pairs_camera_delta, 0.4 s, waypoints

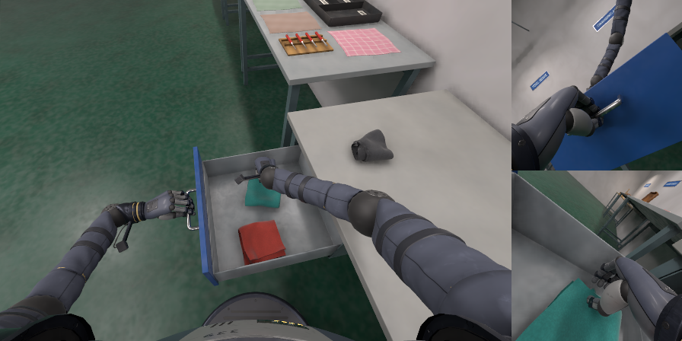R 17 18 911, -3 44 90, -13 -89 44, 26, tips 15 25 124, 21 66 125, 4 66 125, -13 66 122, -27 68 109. L -210 137 725, 75 25 62, -63 57 53, 0, tips 15 -42 123, 20 -49 124, 4 -48 122, -12 -50 121, -27 -59 109. Base. Head 0 54. Camera 1371, 0 -59 -81

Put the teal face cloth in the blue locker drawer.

R: position x=+15 y=-30 z=-68 rotation rx=-5.5 ry=+0.8 rz=-0.4 grip=-3 thumb thumb_x=+0 thumb_y=+2 thumb_z=+0 index index_x=+0 index_y=+0 index_z=+0 middle middle_x=+0 middle_y=+0 middle_z=+0 ring ring_x=+0 ring_y=+0 ring_z=+0 little little_x=+0 little_y=+0 little_z=+0 | L: position x=+0 y=-1 z=-3 rotation rx=+0.0 ry=-0.2 rz=-0.1 thumb thumb_x=+10 thumb_y=-35 thumb_z=-20 index index_x=-1 index_y=+20 index_z=-11 middle middle_x=+0 middle_y=+3 middle_z=-3 ring ring_x=+0 ring_y=+3 ring_z=-1 little little_x=+0 little_y=+2 little_z=-1 | base forward=+0 left=+0 turn_left=+0.0 | head pan=+0.0 tilt=-0.1
